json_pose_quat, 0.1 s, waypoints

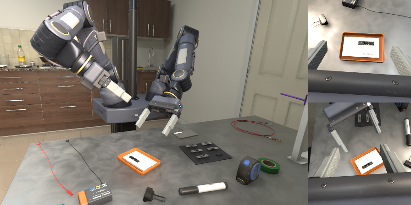R 523 -317 225, 16 76 -63, 98 -21 -1, 70. L 544 -223 107, 23 -74 -63, -97 -24 -7, 110. Camera 1005 -535 342, -80 55 -26, 56 83 4
{"right": {"position": [0.523, -0.317, 0.225], "rotation": [0.273, -0.703, -0.567, -0.332], "gripper": 0.070}, "left": {"position": [0.544, -0.223, 0.107], "rotation": [0.236, 0.702, -0.570, 0.356], "gripper": 0.110}}

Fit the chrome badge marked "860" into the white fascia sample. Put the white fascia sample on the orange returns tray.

{"right": {"rotation": [0.270, -0.705, -0.568, -0.328]}, "left": {"position": [0.542, -0.213, 0.112], "rotation": [0.236, 0.701, -0.571, 0.355]}}
